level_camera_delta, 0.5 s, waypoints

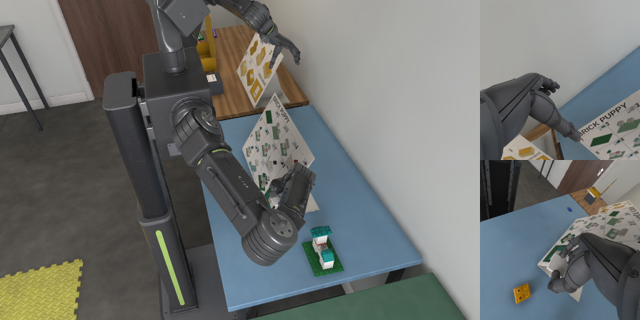R 74 885 787, -6 100 -7, -36 5 93, 17, tips 14 19 91, 14 58 91, 6 38 53, -8 35 48, -18 34 44. L 124 589 1169, 0 100 0, -97 0 -23, 81, tips 13 10 103, 18 -89 104, 3 -90 105, -11 -90 102, -24 -88 86. Base. Camera 1020, -4 66 75, 100 6 0

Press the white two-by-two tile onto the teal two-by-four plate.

R615495414497516502485t500502499i501495498m500500501r500500500l500500501 L500500500 B500500500
